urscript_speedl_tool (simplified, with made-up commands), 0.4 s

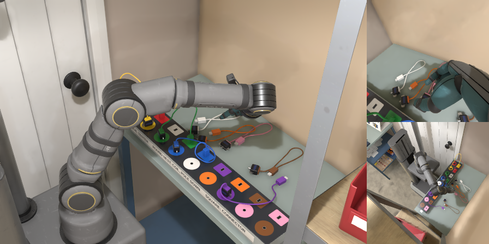R 130 835 1016, -64 72 28, 66 31 68, 21, tips 12 16 104, 12 62 105, 5 37 62. Base. Camera 1838, 1 65 76, 100 -1 0

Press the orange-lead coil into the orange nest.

speedl(in_tool([0.004, 0.105, 0.012, 0.18, 0.15, -0.47]), a=5)
rq_move(190)
set_thumb([0.000, 0.000, 0.000])
set_index([0.000, 0.000, 0.000])
set_middle([0.000, 0.000, 0.000])
set_base([0.000, 0.000, 0.000])
